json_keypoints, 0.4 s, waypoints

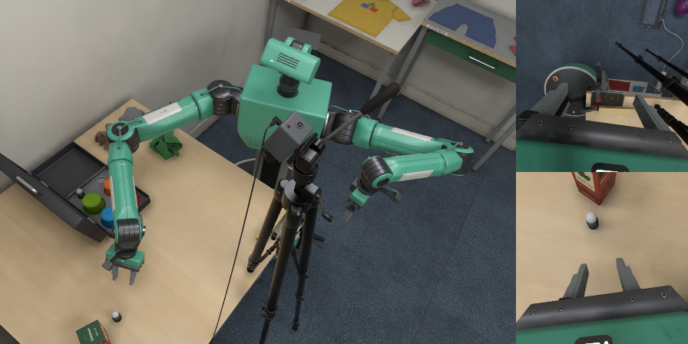R 780 -378 100, 39 -5 -92, -1 -100 5, 47. L 408 318 291, 0 0 -100, 89 -46 0, 110. Base. Camera 1177 27 1418, -58 -4 -81, -22 97 11
{"right": {"points": [732.8, -371.4, 209.9, 780.4, -344.3, 98.0, 779.7, -411.2, 101.6]}, "left": {"points": [409.0, 318.9, 410.7, 466.1, 288.4, 290.5, 350.7, 348.3, 290.8]}, "base": [0.0, 0.0, 0.000]}

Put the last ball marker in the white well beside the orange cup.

{"right": {"points": [794.1, -360.2, 185.5, 855.0, -335.8, 79.5, 844.9, -402.0, 79.7]}, "left": {"points": [408.6, 319.1, 410.7, 465.7, 288.6, 290.6, 350.4, 348.5, 290.9]}}
